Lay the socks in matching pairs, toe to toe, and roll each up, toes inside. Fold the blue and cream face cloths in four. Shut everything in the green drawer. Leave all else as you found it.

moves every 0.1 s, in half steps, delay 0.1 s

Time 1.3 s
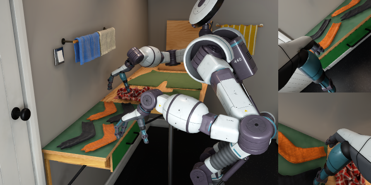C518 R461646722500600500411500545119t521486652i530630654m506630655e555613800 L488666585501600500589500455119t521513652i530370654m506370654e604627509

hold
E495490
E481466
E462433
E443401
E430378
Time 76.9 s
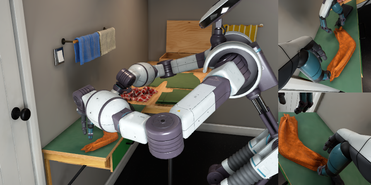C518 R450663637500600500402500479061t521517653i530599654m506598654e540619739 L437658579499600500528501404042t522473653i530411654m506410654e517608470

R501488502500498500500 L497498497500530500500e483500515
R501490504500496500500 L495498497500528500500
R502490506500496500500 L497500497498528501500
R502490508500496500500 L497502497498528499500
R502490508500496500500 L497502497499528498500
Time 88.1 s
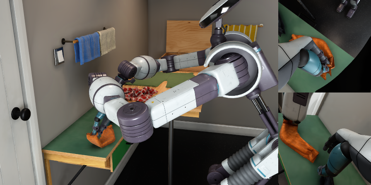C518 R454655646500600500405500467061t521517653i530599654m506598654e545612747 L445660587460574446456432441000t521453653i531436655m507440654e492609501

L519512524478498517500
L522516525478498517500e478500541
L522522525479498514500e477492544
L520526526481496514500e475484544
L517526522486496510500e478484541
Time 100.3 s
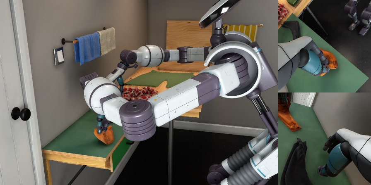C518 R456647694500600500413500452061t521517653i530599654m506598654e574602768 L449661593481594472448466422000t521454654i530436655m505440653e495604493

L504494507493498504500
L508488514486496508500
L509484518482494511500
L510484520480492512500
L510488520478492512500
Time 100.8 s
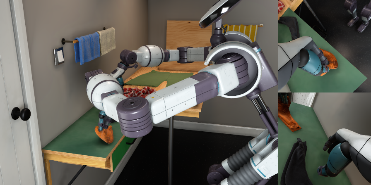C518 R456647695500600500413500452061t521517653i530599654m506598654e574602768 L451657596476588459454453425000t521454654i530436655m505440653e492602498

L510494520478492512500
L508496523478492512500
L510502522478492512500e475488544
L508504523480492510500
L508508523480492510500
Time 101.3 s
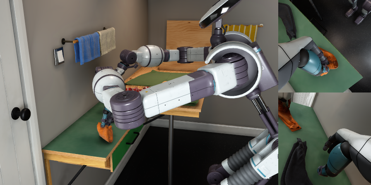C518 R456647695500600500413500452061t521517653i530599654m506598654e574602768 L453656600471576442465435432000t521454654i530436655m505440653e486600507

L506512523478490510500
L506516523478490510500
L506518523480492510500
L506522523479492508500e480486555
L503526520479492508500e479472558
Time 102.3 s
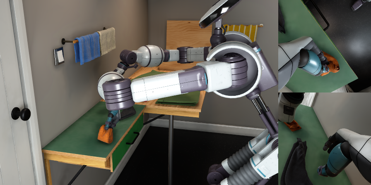C518 R456647695500600500413500452061t521517653i530599654m506598654e574602768 L455666609471547417484412456000t521454654i530436655m505440653e476594535

hold
hold
L501500502
hold
hold
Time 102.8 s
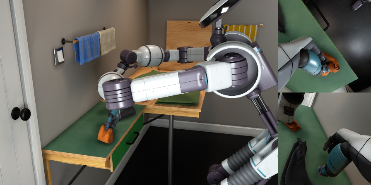C518 R456647695500600500413500452061t521517653i530599654m506598654e574602768 L455666609471547417484412455000t521454654i530436655m505440653e476594535

hold
L499502504500496500500e498492507
L498506509500494500500e495486514
L497506513500492500500e495484518
L497504513500492500500e495488520
Le497490511
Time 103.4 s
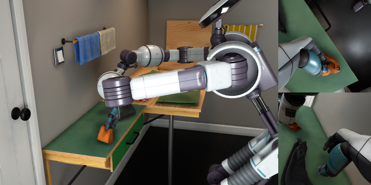C518 R456647695500600500413500452061t521517653i530599654m506598654e574602768 L455667610475547416486412455000t521454654i530436655m505440653e475592538

hold
hold
hold
Lt505461483
Lt504471488i499517492m501502498
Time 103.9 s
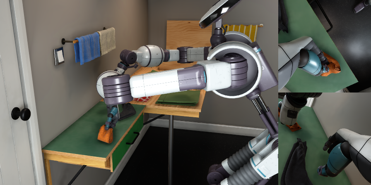C518 R456647694500600500413500452061t521517653i530599654m506598654e574602768 L455667611476547415487412455000t521454654i530436655m505440653e475591539

L500502500t501490496i500501498m501491501
Lt500504499i500489500m501485502
L500500500t500508499i500486500m500485501
Lt501510500i499489499m500488501
Lt500506500i500496499m500495500
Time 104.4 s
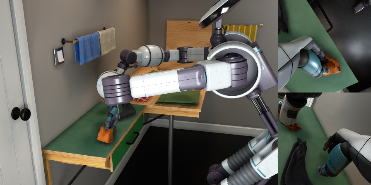C518 R456647695500600500413500452061t521517653i530599654m506598654e574602768 L455667611476547415487412455016t521459653i530422655m506424654e475591539

Lt500501501m500498501
Li500502500
Lt500499500
Lm500501500
hold
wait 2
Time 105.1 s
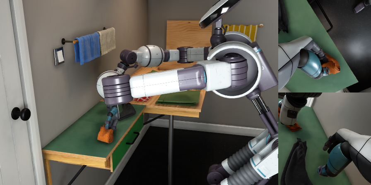C518 R456647695500600500413500452061t521517653i530599654m506598654e574602768 L455667611476547415487412455016t521460653i530424654m506423655e475591539

L502498516502500499500
L504494530504500501500
L505488534510500499500
L506480529517500495500
L503470520523502494500
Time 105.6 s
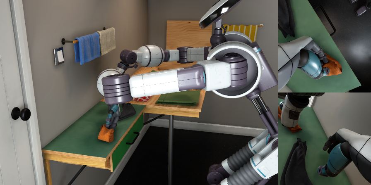C518 R456647695500600500413500452061t521517653i530599654m506598654e574602768 L456665617477552418486415450016t521460653i530424654m506424655e475591542

L501464512525502493500
L500462506527500493500
L501466504527498493500e509492452
L499472498527500493500e512496447
L496478495527500493500e514502446
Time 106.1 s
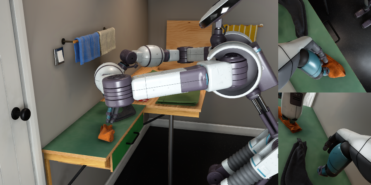C518 R456647695500600500413500452061t521517653i530599654m506598654e574602768 L457657621480572433481430431016t521460653i530424654m506424655e476589532

L497482488526500491500
L495482483527500493500
L496484476527500493500
L494486472527500493500
L493488469527500493500
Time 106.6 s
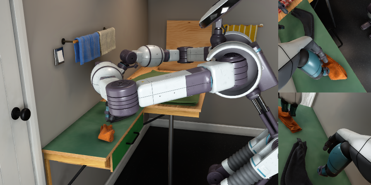C518 R456647695500600500413500452061t521517653i530599654m506598654e574602768 L456652617487589456476454414016t521460653i530424654m506424655e483592512

L492490465527500493500
L492496463525500491500
L492498465521500492500
L496500478512500497500
L498500492
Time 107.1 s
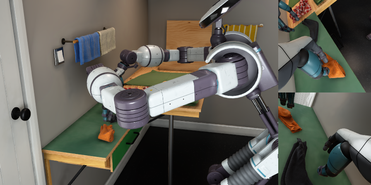C518 R456647694500600500413500452061t521517653i530599654m506598654e574602768 L454651609492597475474474407016t521460653i530424654m506424655e491596497

hold
hold
L496502485511504495500t500502500i500498500m500498500e513500480
L491504469521510492500t500506500i500494500m500494500
L491508461526512489500t500509500i500491500m500491500
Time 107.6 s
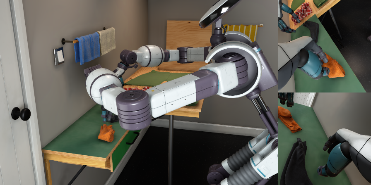C518 R456647695500600500413500452061t521517653i530599654m506598654e574602768 L454651608494598480471479407018t521461653i530423654m506422655e492596495

L493512467526512489500t500511500i500489500m500489500
L490516472524512489500t500509500i500491500m500491500
L492520477524512489500i500495500m500495500
L495524481526512489500
L496528487526510491500
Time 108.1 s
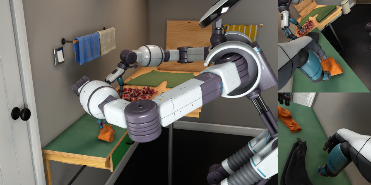C518 R456647695500600500412500452061t521517653i530599654m506598654e574602768 L452655601503600505459506409043t521474653i530410654m506410655e500602486

L497536490524510489500
L496544493522510488500e509532502
L497548497520508490500e505528505
L498546499516506491500e506532507
L499538498510504493500
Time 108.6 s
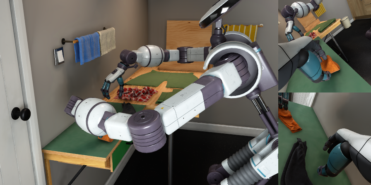C518 R456647695500600500413500452061t521517653i530599654m506598654e574602768 L452666600514596525454529416044t521474653i530410654m506410655e503611485

L499526498505502496500
L500512500504500499500
hold
hold
hold
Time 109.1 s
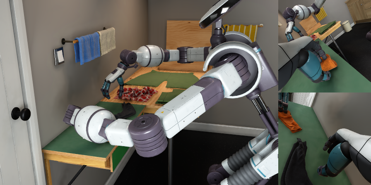C518 R456647695500600500413500452061t521517653i530599654m506598654e574602768 L452670600517594530454535418044t521474653i530410654m506410655e504616486

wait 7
L500502500t500498500i500501500m500502500
L501502502t500495500i500504500m500505500
Lm500505500
L501502502t500496500i500504500m500505500
L502502501t500496500i500504500m500505500
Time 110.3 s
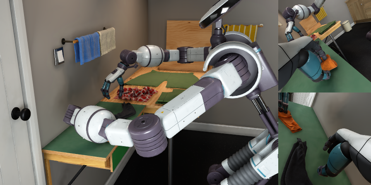C518 R456647695500600500413500452061t521517653i530599654m506598654e574602768 L452671600517594530454534418035t521470653i530413654m506414655e504616487

L502502501i500504500m500505500
L501502502t500497500i500505500m500505500
L501502502t500496500i500505500m500505500
L501502502i500505500m500506500
L501502502t500496500i500505500m500506500
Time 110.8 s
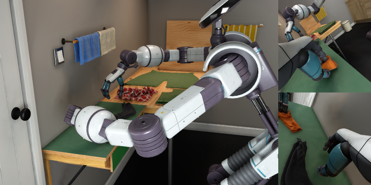C518 R456647695500600500413500452061t521517653i530599654m506598654e574602768 L452671601517594530454534418024t521465653i530420655m506421655e504616487

L501502502t500496500i500505500m500506500
L502504501t500496500i500505500m500506500
L503504503t500496500i500505500m500506499
Lt500496500i500506500m500506499
L501502502t500495500i500506500m500506500
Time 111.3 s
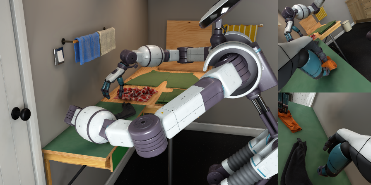C518 R456647695500600500413500452061t521517653i530599654m506598654e574602768 L453672601517594530454534418012t521460653i530427655m506429655e504617487

Lt500495500i500507500m500506500
Lt500494500i500507500m500506500
L500504500t500493500i500508499m500507499
L500504500t500496499m500503498
Lt501482494i499514495m501508496
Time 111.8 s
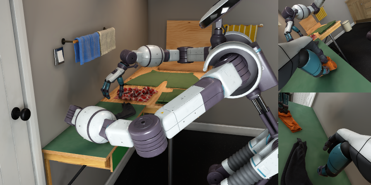C518 R456647695500600500413500452061t521517653i530599654m506598654e574602768 L453671601517594530453535418004t521458655i530433656m505434656e504617487

Lt503469488i499522491m501513494
Lt505460483i498528487m502516493
hold
Li492522490
Li495524488
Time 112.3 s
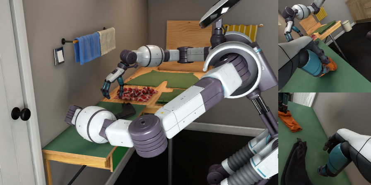C518 R456647695500600500413500452061t521517653i530599654m506598654e574602768 L453671602517594530454535418000t521455654i533437655m509437656e504617487

hold
hold
hold
hold
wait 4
L501500502496500501500
